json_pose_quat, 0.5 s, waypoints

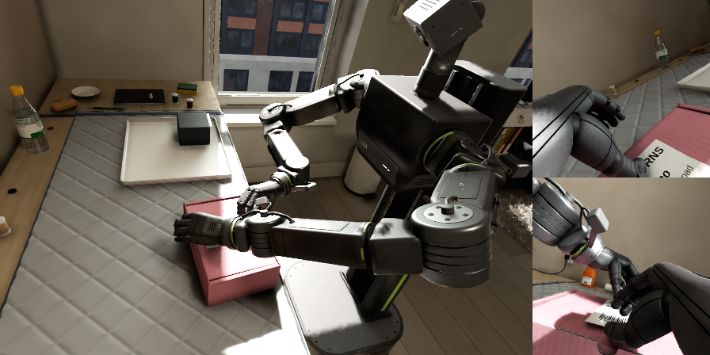R 490 92 104, 47 63 -62, 79 1 61, 16, tips 13 25 104, 18 54 106, 4 53 105, -10 54 102, -23 55 92. L 621 103 105, 19 -53 -83, -90 25 -36, 51, tips 14 -9 104, 17 -73 105, 3 -73 105, -10 -73 102, -23 -75 92. Base. Camera 672 596 644, -29 -74 -60, -95 27 13
{"right": {"position": [0.490, 0.092, 0.104], "rotation": [0.009, -0.551, -0.711, -0.437], "gripper": 0.016, "thumb": [0.013, 0.025, 0.104], "index": [0.018, 0.054, 0.106], "middle": [0.004, 0.053, 0.105], "ring": [-0.010, 0.054, 0.102], "little": [-0.023, 0.055, 0.092]}, "left": {"position": [0.621, 0.103, 0.105], "rotation": [0.076, 0.541, -0.788, 0.282], "gripper": 0.051, "thumb": [0.014, -0.009, 0.104], "index": [0.017, -0.073, 0.105], "middle": [0.003, -0.073, 0.105], "ring": [-0.010, -0.073, 0.102], "little": [-0.023, -0.075, 0.092]}, "base": [0.000, 0.000, 0.000]}

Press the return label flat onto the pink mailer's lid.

{"right": {"position": [0.504, 0.042, 0.111], "rotation": [-0.010, -0.539, -0.709, -0.454], "thumb": [0.013, 0.024, 0.104], "index": [0.018, 0.054, 0.105]}, "left": {"position": [0.621, 0.105, 0.098], "rotation": [0.073, 0.539, -0.790, 0.283], "gripper": 0.062, "thumb": [-0.002, 0.002, 0.100], "middle": [0.003, -0.072, 0.105]}}
